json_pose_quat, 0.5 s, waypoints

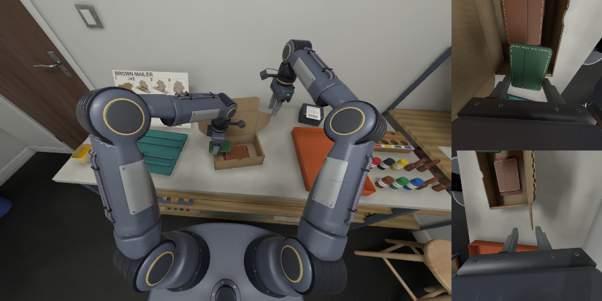R 607 -182 231, -2 10 -99, 99 16 0, 36. L 482 71 121, 5 20 -98, -99 -8 -7, 68. Base. Camera 48 3 649, 61 3 -79, 4 -100 0
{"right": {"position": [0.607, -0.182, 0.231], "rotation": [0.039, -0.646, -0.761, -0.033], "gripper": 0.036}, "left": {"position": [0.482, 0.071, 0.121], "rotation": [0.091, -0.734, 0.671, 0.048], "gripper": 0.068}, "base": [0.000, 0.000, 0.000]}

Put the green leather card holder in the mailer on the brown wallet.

{"right": {"position": [0.607, -0.183, 0.231], "rotation": [0.040, -0.650, -0.758, -0.036]}, "left": {"position": [0.510, -0.008, 0.062], "rotation": [0.069, -0.766, 0.637, 0.047], "gripper": 0.058}, "base": [0.000, 0.001, 0.000]}
